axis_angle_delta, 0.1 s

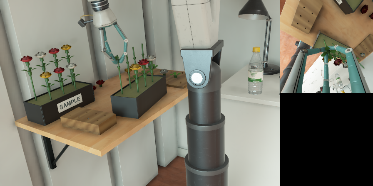R 370 -113 218, -4 -19 -98, -6 -98 19, 7, tips 0 -4 199, 10 5 200, -14 7 200. Base. Camera -235 845 498, 45 -82 -35, -89 -44 -10

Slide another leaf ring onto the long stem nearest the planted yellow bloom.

position: -0.1 -0.1 -1.4; rotation: 0.59 -0.79 0.17 0.1; gripper: 0.0; thumb: 0.0 0.2 -0.1; index: -0.5 -0.1 -0.1; middle: 0.4 -0.1 -0.1
base: 0.0 0.0 0.0
